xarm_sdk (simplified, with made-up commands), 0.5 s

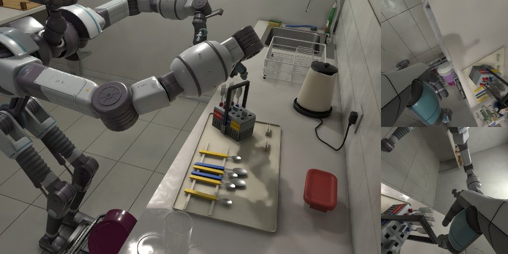R 835 150 1161, 34 57 -75, -86 50 -1, 11, tips 21 36 153, 23 80 155, 8 54 93. L 588 413 1139, 16 -99 0, -1 0 100, 29, tips 22 -34 153, 30 -82 155, 6 -83 154. Base. Camera 1009 -1040 1699, -23 80 -56, 94 32 7
right.set_servo_cartesian([834.7, 149.7, 1161.2, -179.5, 41.2, -119.9])
right.set_gripper_position(79)
right.move_thumb(21.4, 35.9, 153.0)
right.move_index(23.0, 80.4, 155.2)
right.move_middle(8.1, 54.3, 92.9)
left.set_servo_cartesian([587.9, 412.7, 1139.3, 89.8, -0.4, 9.2])
left.set_gripper_position(204)
left.move_thumb(21.5, -33.5, 152.9)
left.move_index(29.8, -82.5, 154.8)
left.move_middle(6.0, -82.5, 154.4)
base.move(0.0, 0.0, 0.0)

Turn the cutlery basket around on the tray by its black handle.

right.set_servo_cartesian([839.6, 149.2, 1131.4, -180.0, 40.6, -120.7])
right.set_gripper_position(80)
right.move_thumb(21.5, 35.7, 153.1)
right.move_index(22.7, 80.3, 155.1)
right.move_middle(8.0, 54.4, 93.1)
left.set_servo_cartesian([588.0, 412.8, 1139.3, 89.8, -0.4, 9.2])
left.set_gripper_position(205)
left.move_thumb(21.7, -33.7, 153.0)
left.move_index(29.7, -82.0, 154.9)
left.move_middle(6.0, -82.1, 154.3)
